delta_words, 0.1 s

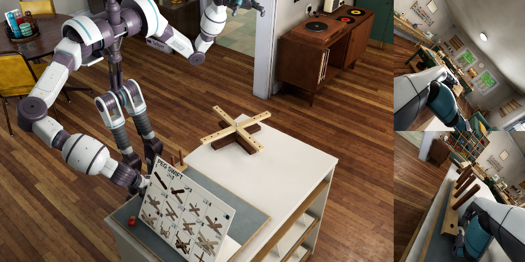R -263 1317 1128, 8 99 -10, 86 -2 52, 10, tips 24 36 133, 26 78 135, 8 54 91. L 219 768 1870, 2 12 -99, -100 2 -2, 119, tips 21 13 152, 30 -130 154, 6 -130 154. Base. Camera 1329, -4 64 77, 100 6 0

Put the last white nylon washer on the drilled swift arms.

R left 1 down 1 near 1 tipaway 0 close 10t500503499i500498499m500500496 L up 1 B500500500
